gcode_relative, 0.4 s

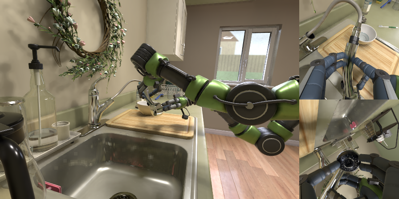R 737 -26 302, 58 79 -16, -67 59 45, 39, tips 0 -28 128, 12 28 130, -12 29 130. L 817 -65 356, 47 -53 -70, -74 -67 1, 20, tips 0 19 144, 12 -18 146, -12 -19 147. Camera 538 607 468, 36 -91 -18, -93 -37 4

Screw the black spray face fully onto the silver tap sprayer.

T1 G91 G1 X2.2 Y2.7 Z0.3 A28.4 B35.4 C0.1 S24.7
T2 G91 G1 X0.0 Y0.0 Z0.0 A0.0 B0.0 C0.0 S5.4
